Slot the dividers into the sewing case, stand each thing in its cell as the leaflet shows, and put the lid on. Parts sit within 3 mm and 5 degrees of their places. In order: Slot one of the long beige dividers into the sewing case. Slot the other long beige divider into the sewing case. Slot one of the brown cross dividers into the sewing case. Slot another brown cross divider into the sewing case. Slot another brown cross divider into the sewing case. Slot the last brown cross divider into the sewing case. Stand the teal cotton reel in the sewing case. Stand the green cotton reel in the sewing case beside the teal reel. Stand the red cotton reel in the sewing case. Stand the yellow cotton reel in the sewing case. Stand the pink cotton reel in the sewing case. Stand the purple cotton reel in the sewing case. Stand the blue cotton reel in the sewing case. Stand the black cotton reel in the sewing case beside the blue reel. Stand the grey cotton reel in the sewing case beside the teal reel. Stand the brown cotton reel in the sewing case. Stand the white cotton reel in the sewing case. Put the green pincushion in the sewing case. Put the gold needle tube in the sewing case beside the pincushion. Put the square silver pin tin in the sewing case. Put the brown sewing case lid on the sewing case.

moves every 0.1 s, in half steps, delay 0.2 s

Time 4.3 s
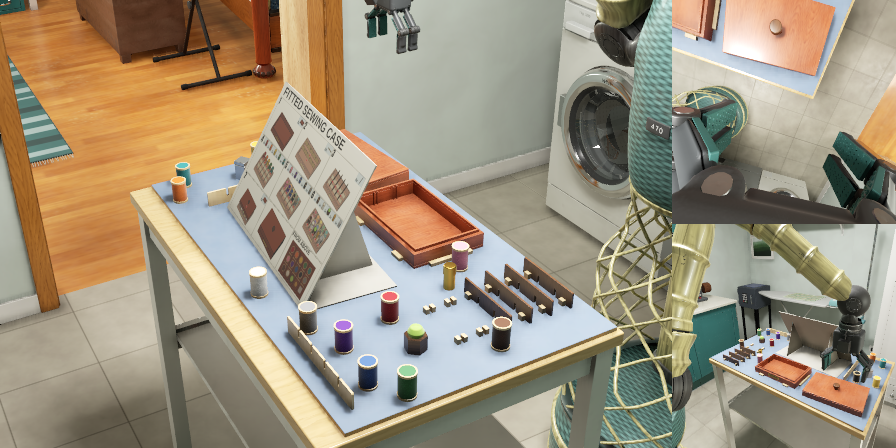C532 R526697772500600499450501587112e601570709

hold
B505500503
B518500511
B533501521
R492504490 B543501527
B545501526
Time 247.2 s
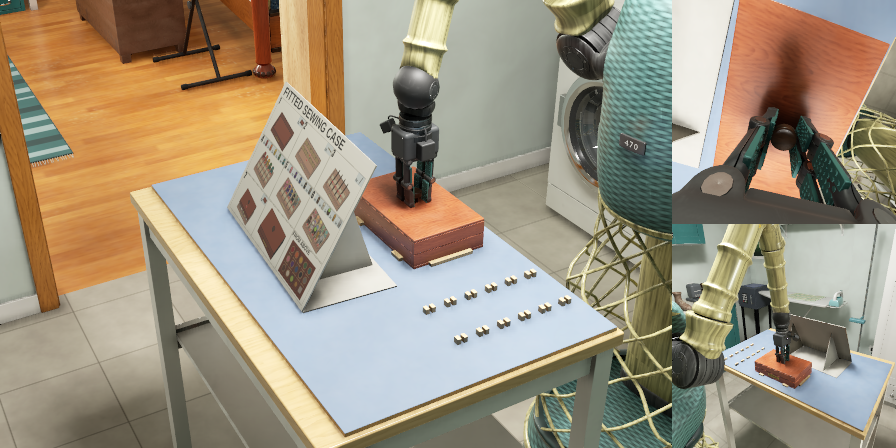C532 R532737669500600501589499546027e566571708

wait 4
R500506500
R500508500
hold
hold
R500510500502500501515
hold
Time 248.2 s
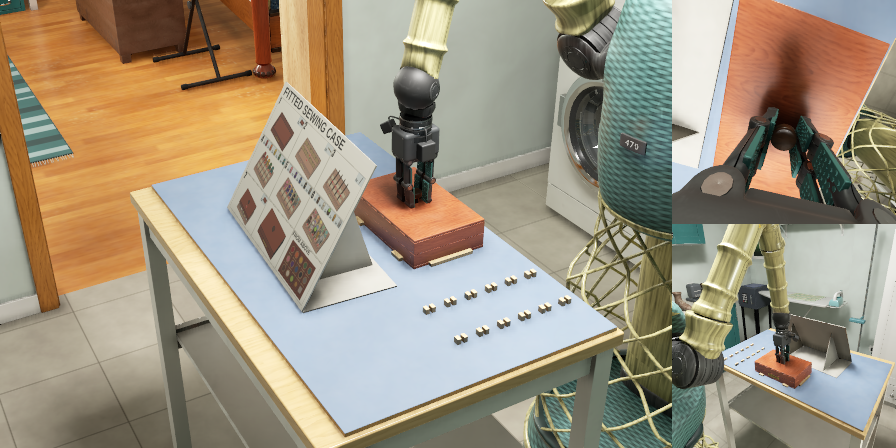C532 R532737669500600501589499546027e566571708

hold
hold
hold
hold
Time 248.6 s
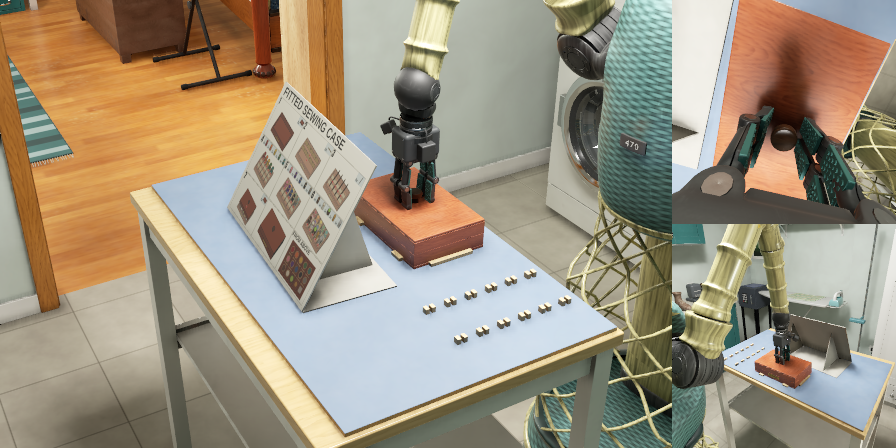C532 R532738669500600501589499546041e566571707

R500486500e507494516
R500462500
R500434500
R503420499
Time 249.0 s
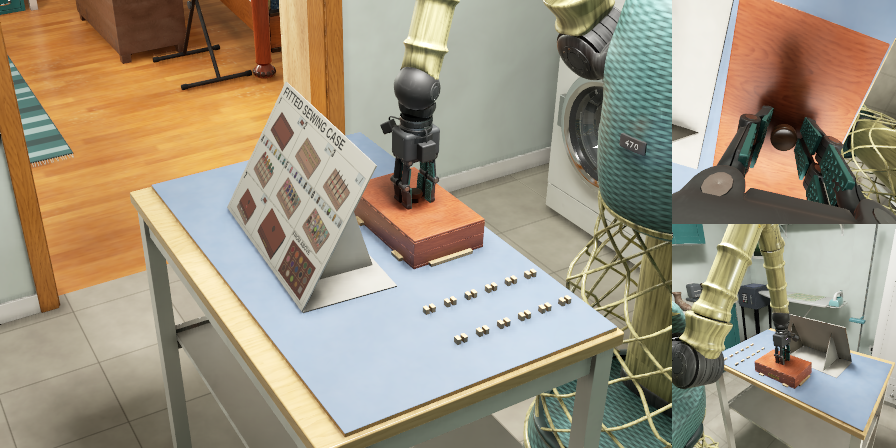C532 R532737669500600501589499546042e567571708

R503418499e550468562
R500424500500500500500e543476560
R497440501
R498460499
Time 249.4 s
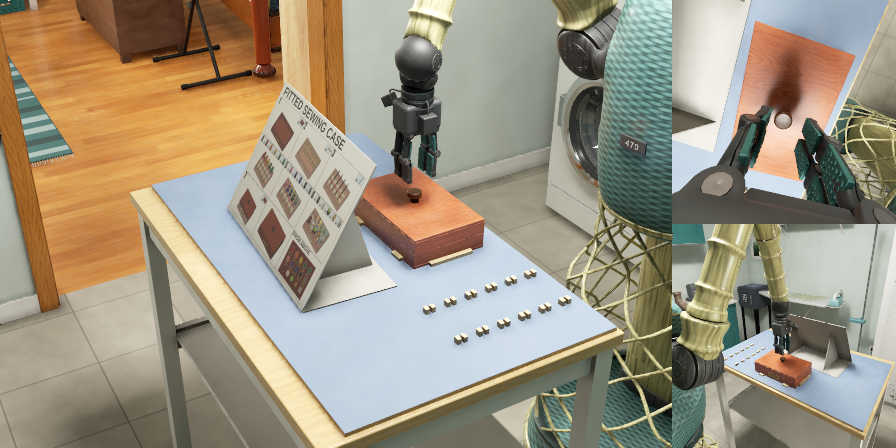C532 R532721669500600501589500547042e577564720

R499480497
R501494498
hold
hold
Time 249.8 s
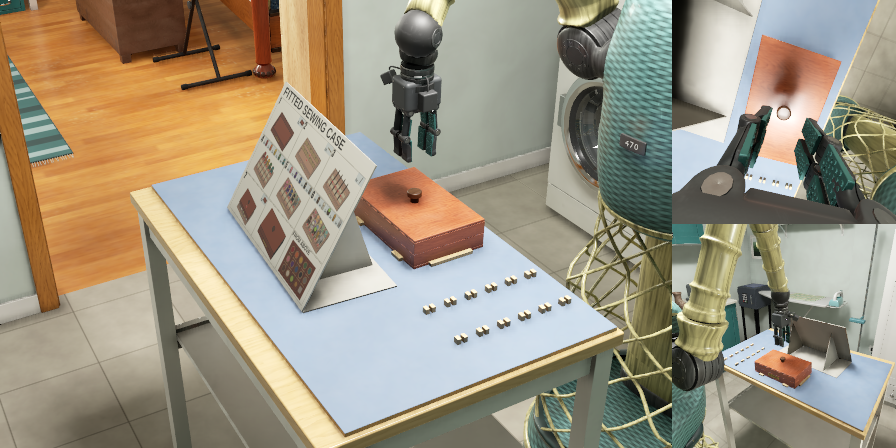C532 R532711669500600501588500547042e583561727

hold
hold
hold
hold
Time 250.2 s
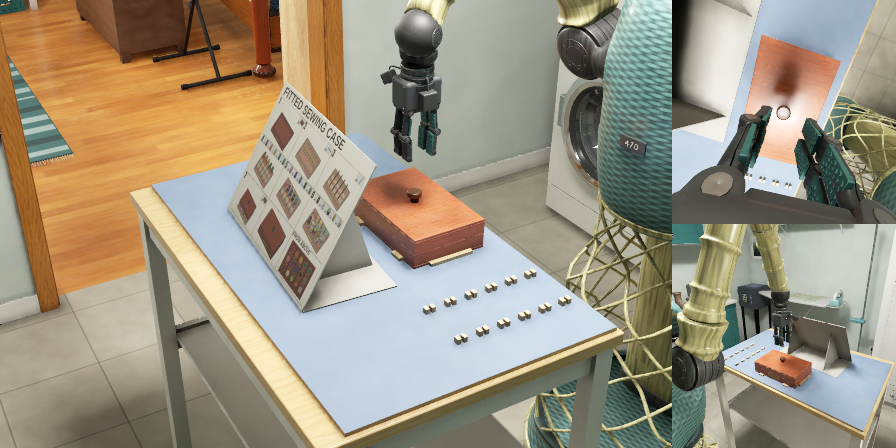C532 R532711669500600501588500547042e583561727

hold
hold
hold
hold
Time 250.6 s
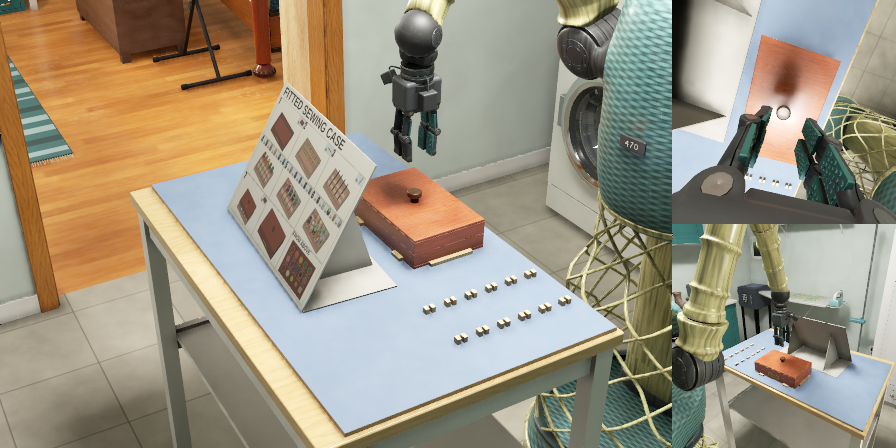C532 R532711669500600501588500547042e583561727

done
